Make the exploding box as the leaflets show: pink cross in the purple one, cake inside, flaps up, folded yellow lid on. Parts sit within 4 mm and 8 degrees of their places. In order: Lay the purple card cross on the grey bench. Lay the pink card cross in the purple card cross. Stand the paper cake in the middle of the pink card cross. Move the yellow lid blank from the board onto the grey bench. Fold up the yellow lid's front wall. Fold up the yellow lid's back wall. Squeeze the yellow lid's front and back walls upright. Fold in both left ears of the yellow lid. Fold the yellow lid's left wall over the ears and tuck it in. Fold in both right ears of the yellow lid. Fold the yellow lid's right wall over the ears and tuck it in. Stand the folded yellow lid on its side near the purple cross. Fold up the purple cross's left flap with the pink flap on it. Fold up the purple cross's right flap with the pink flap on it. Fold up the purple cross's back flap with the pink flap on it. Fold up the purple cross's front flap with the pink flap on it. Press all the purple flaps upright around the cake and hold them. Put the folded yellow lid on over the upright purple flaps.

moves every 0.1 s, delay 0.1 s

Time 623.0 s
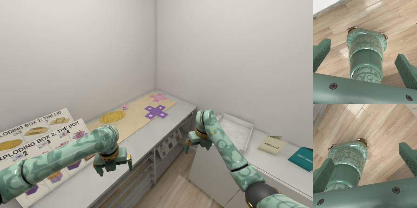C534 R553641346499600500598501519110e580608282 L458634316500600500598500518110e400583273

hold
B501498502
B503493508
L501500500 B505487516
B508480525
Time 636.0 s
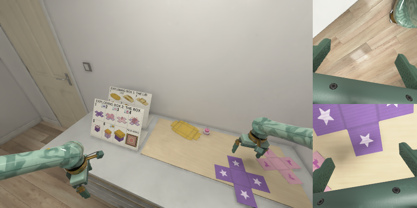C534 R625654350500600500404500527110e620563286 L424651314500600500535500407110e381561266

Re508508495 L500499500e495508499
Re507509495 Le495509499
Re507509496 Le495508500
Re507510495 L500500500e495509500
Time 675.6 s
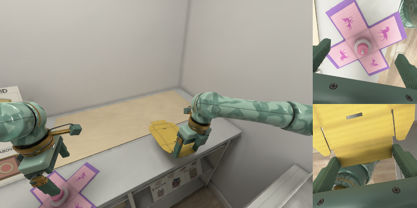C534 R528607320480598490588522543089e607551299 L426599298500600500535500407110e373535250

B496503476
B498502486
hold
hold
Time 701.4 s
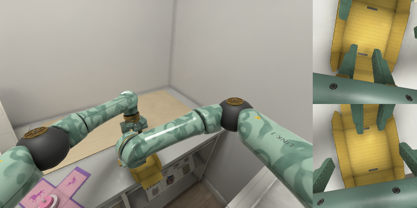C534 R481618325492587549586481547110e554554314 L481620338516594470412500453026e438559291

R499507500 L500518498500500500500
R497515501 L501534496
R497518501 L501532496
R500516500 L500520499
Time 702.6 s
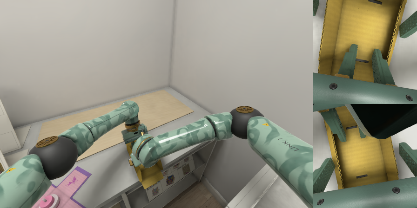C534 R488626330486587548587487548110e565561313 L481632338517594470412500452026e442566290

R498508496501499509500
R494511492503500508500
R495513492505500506500
R498512493506499504500
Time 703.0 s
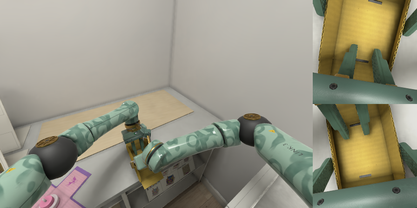C534 R486630328474583549588499548110e571567311 L481632338516594470412500452026e441566290

R499507496
hold
R500504498500500500490
R500504498499500500490
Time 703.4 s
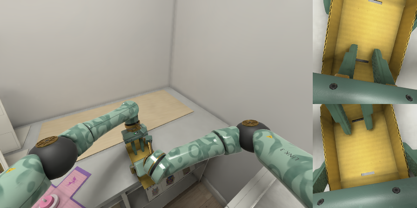C534 R486632326470579554588500548110e572571310 L481632338516594471412500452026e441566290

R500504498499500499487
R499504499
hold
hold
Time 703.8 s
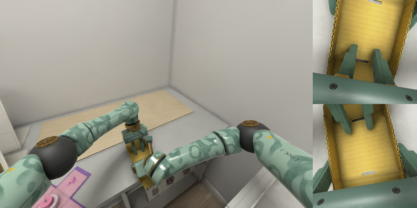C534 R486632326470578554588500548099e572571310 L481632338516594471412500452026e441566290

R499504500499500499495 L499500500
L499489501e494491502
L499484501
L499490500
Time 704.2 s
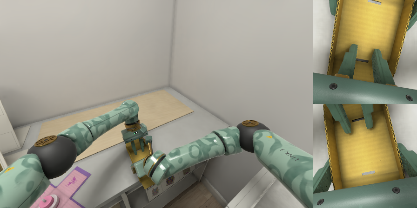C534 R486632326470579554588500548098e572571309 L480628338516594471412500452026e439563290

hold
hold
R500499500 L500486500
R501496500499498499500 L499475500500499501540
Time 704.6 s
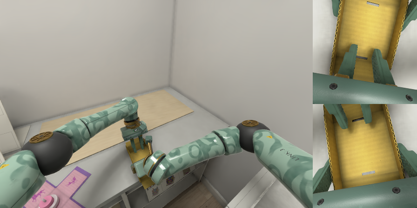C534 R486632326470579554588500548098e572571309 L480627338516594470412500452026e439563291

R501495500498491498500e506486503 L493481497501489504540
R501497500496483496500 L487494492502478506540
R500499501495476495500 L481499489503470508540
R500499502495471495500 L479501487503465508526e455488491
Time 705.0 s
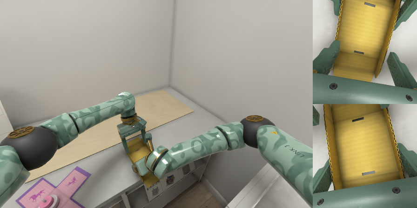C534 R486631326465582545577498564098e576564311 L476620336516596477426496433099e424557289

R501500502495469497500 L478500487504463507500
R501500502496469499500 L478500487504463506500
R500500502498469501500 L478500487503463505500
R500500504499469502500 L478500487503463503500
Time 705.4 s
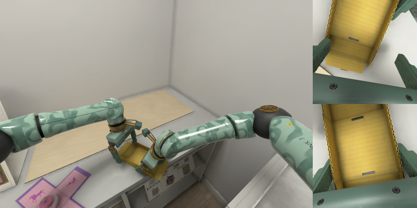C534 R487631327454586523545500589098e580558311 L468620331515598490467495406110e410553285

R500501504500469505500 L482501489503469501500
R499501504501471507500 L487500492502478501500
R499501503502476507500 L494500495501488501500
R499501501502482506500
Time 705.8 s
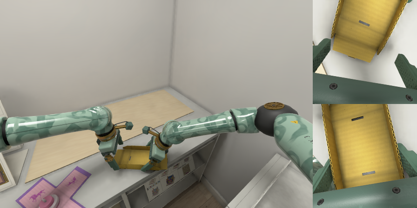C534 R486631329442582496496502600098e582559310 L460621326514599502516500401110e398548279

R499501500501490504500
hold
hold
hold
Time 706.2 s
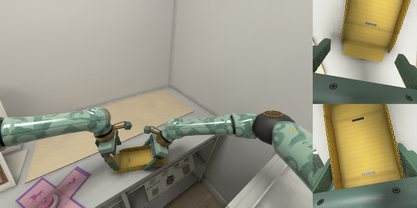C534 R486631329439579490483500599098e582562309 L460621326514599503517500401110e398548279

R500502500 L500510498499500502500
R501503500 L500520496499499503500
R501503500 L501522497e506508503
L501519499500500501500
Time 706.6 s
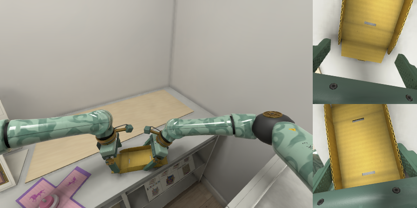C534 R486632329439579490483500599098e582563309 L460625325511599502517500401110e400550280

L500511500
hold
hold
L500500500500500500460
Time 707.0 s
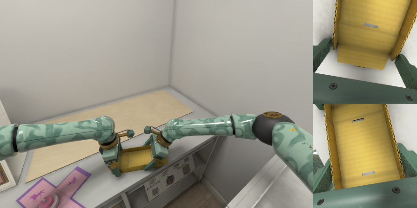C534 R486632329439578490483500599098e582563309 L460631325510599501517500401110e401553281

L500500500500500500460
L500500500500500500460
L500499500500500500490
L500499500500500500495
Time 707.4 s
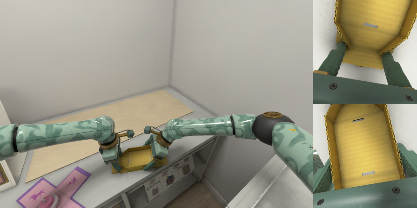C534 R486632329439578490483500599098e582563309 L460631325510599502517500401061e401553281

hold
hold
hold
L502500500500500500490
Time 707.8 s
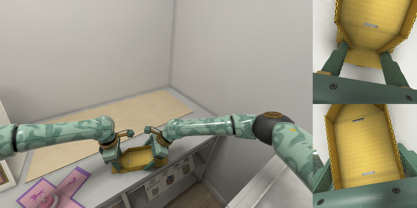C534 R486632329439578490483500599098e582563309 L460631325510599502517500401056e401553281

L507500501500500498490
L512500502501500496490
L514499502501500495490
L514499502501500495493
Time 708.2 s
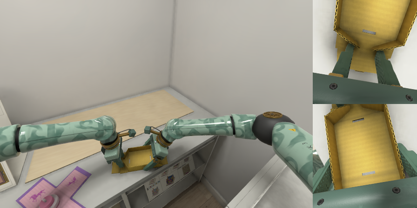C534 R486632329439578490483500599098e583563309 L463631326514599502517500401036e402554281

L515497503501500495500
L516494503501500494504
L517495502501500492500
L516498502502500491527
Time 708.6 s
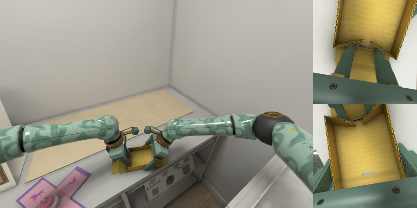C534 R486632329439578490483500599098e582563309 L471629327524597504517499401033e403556282

L512500503502500492500
L509501502501500493500
L505500501
hold
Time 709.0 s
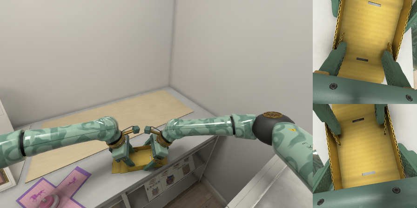C534 R486632329439578490483500599098e583563309 L475629328533594505517499401060e402559281

hold
L500497500500500499490
L497484499500500499490
L494472499500500500489
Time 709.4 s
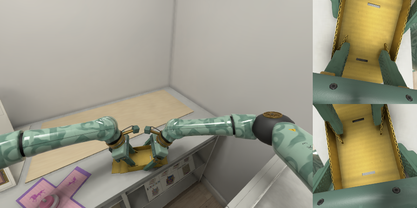C534 R486632329439578490483500599098e582563309 L474626328534594505517499401050e401558280

L495479499
hold
hold
L500500500
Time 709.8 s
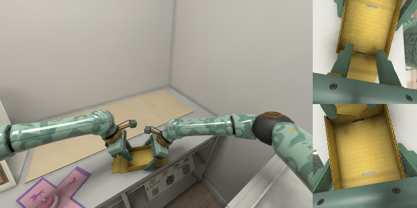C534 R486632329439578490483500599098e582563309 L473621328534594505517499401039e399554280

hold
hold
hold
hold
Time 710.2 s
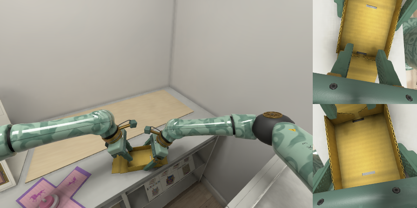C534 R486632329439578490483500599098e582563309 L473621328534594505517499401039e399554280

L489494498495485496460
L478490496489469491500
L470490494484460487500e469494476
L465494494480455485500e467496471
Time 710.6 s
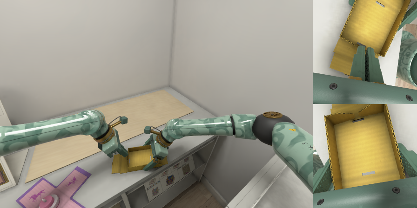C534 R486632329439578490483500599098e583563309 L467618326541591507546486412000e394553276

L463500494477454485500e470501470
L464507493475455484500e474505470
L468516494473457484500
R500502500 L474523495474461485500
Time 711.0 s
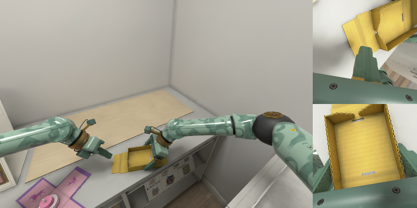C534 R486632329439578490483500599098e583563309 L451619324556582509581448473000e381553263

R500497500 L486524497482474490500
R500490500 L496520499492488495500
R501485500 L501512500
R500485499
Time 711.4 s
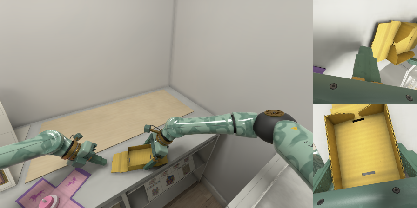C534 R486628329439579490483500599098e583560309 L445629323564576511575435513000e378560257

R500491499 L500500499500500500500
hold
hold
hold
hold
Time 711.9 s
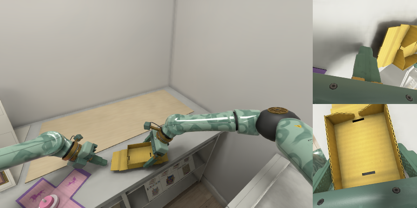C534 R486626329439579490483500599098e584559310 L445629323564576511575435513000e378560258

hold
L501499500
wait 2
L500499499
hold
L501500500
L506502501
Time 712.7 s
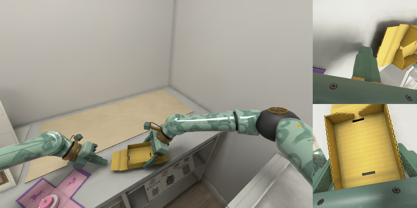C534 R486626329439579490483500599098e584559310 L446629323564576511575435513000e378560258

L512504501
L515503502
R500500499 L516501502
R500505499 L512497502
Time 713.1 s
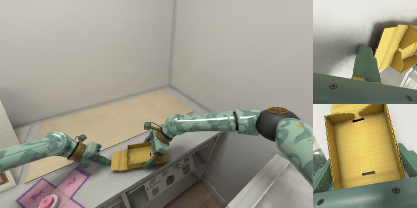C534 R486626329439579490483500599098e584559309 L451631324564576511575435513000e381561261

R499511499 L509494501
R497514498 L508496500500500500500
R497514499 L507498500
R498508499 L508494501500500502500
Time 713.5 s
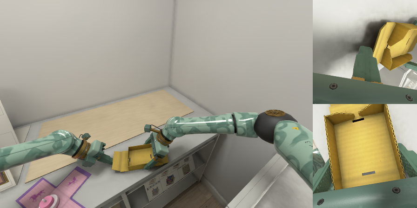C534 R486631329440579490483500599098e583563309 L454629324563577511575436514000e382560262

R500503499 L510490501499500504500e505485510
L513487502499500508500
L515485503498500512500
L517486503497500515500
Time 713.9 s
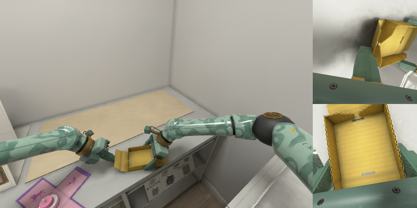C534 R486632330439579490483500599098e583563309 L458626325558581511580441514000e384554266

L519488503497500517500
L519494503497500519500
L517499503496500519530
L510504502496500519500
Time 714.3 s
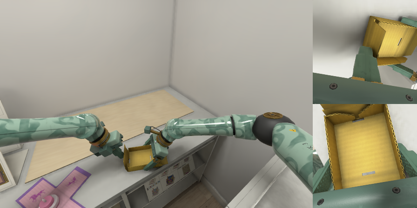C534 R486632329439579490483500599098e583563309 L465621326536593507592464517000e396542278

L505506501497500518500
L506505501497501517500
L508504501497501515493
L508506501498500509500
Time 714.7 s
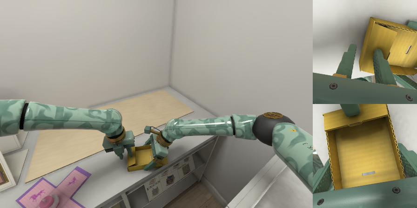C534 R486632330439579490483500599098e583563309 L469623327508600502598491518029e413535287

L506509500
L502511500
L500511500
L498510499
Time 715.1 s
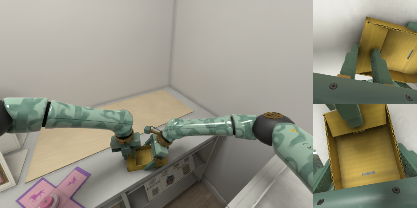C534 R486632330439579490483500599098e583563309 L471627327500600500598500518023e420537289

L497510499500500500493
L497505499
L497498499500500500491e501495500
L497496499e499493499
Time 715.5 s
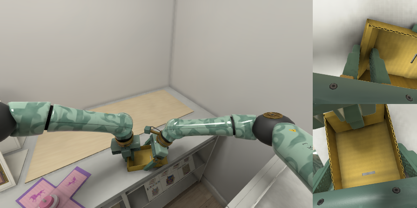C534 R486632329439579490483500599098e583563309 L470630327501600500598499518017e420538289

L498495499e498496499
L499496500
L499497500500500501495
hold
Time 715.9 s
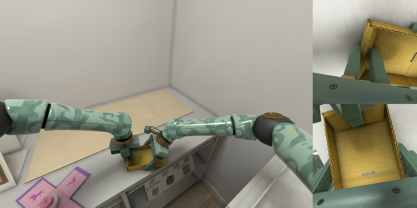C534 R486631329438578489483500599098e583563309 L470628327501600500598499518015e420537289

R501504500500500498510 L499498500500500500490
R501504500500500498503
R502502500 L500501500500500502494
R510500502e507496499 L500504500499500507500
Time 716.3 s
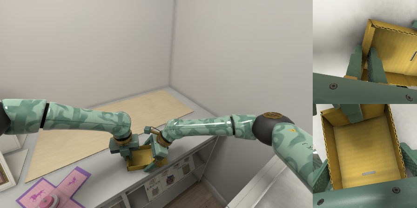C534 R486632329439579490483500599102e582563309 L470628327502600500598498518009e419537289

R518498503500500500497e513495497 L499506500498500512500
R515498502 L499505499497500515500e528505506
L498504499497500516500e526510505
L497504499497500517500e528513505
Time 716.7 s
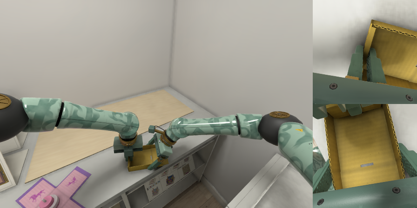C534 R490632330439579490483500599099e586562308 L470629327484599497597516517009e430538292

L497504499497500516504e527514504
L498504499498500511500e518510502
R500500500500500499494 L498503499499500505490
L498501499500499502494
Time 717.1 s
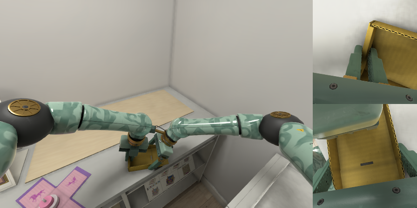C534 R491631330439579490483500599099e586562308 L470629327468595495593532516012e437541292

L498499499500499502512
hold
L500498500500500500500
L500493500501500495500
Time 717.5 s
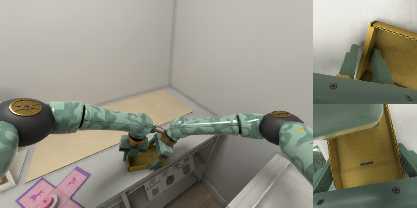C534 R491631330440579490483500599098e586561308 L469629327467594494593533517024e437540292

L500487499502500490500
L501484499502500486500
L500485500502500485500
L495491499503500484500
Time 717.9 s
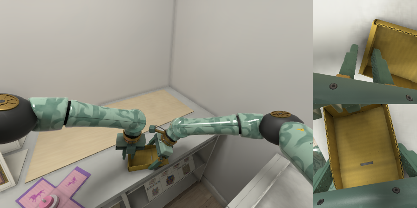C534 R491631330440579490483500599098e586561308 L470624327480598497596520517024e428537291

L491498498503500485500
L493507498501500491500
L498513499500500497500
L501509500
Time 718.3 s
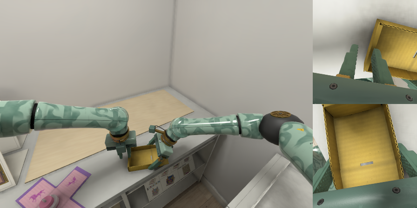C534 R491631330440579490483500599098e587561308 L467623326500600500598500518024e414539287

L499503500
L500491500
L501479500
L501482500
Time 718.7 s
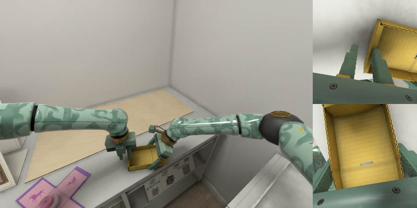C534 R491631330440579490483500599098e586561308 L467621326501600500598499517024e413537287

hold
L500499500
hold
L500499500501503499540
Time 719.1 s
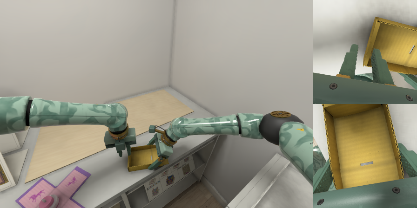C534 R491631330440579490483500599098e586561308 L467618326500600500598500518024e413536287

L501497500503521491540
L502496499507541483540
L502498499511549481540
L504501500515550482540
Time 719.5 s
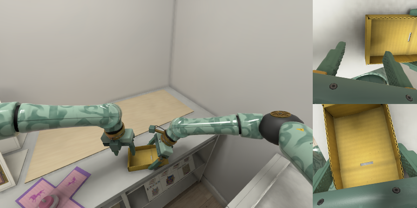C534 R491631330440579490483500599098e586561308 L468617326514599503598486485064e405541283

L504504500520548482516e472534478
L503505500524547482500
L502505500527545483500
L502505500528540485500
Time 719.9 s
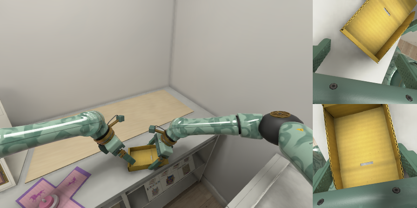C534 R491632330440579490483500599098e586562308 L470619327548587508546483413110e391561271

L501503500519524491500
hold
L501500499
L501500499500500500500
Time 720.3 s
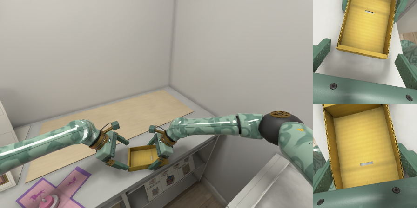C534 R491632330440579490483500599098e586562308 L470620327561579511518500402110e389567268

hold
hold
L505504501
L509508503
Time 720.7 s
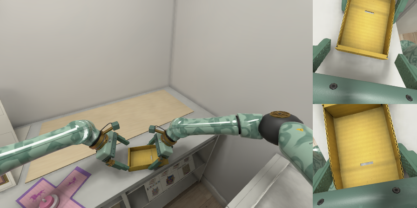C534 R491632330440579490483500599098e586562308 L471621327561579511517500402110e389567268

L510511503
L509513502
L509514501
L509515501
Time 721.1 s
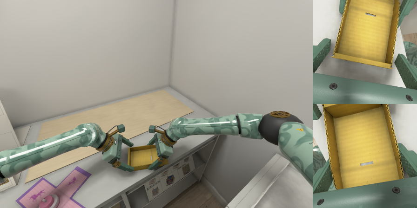C534 R491632330440579490483500599098e586562308 L475626328561579510517499402110e392570270

L510515501
L509513501
L506507501
hold
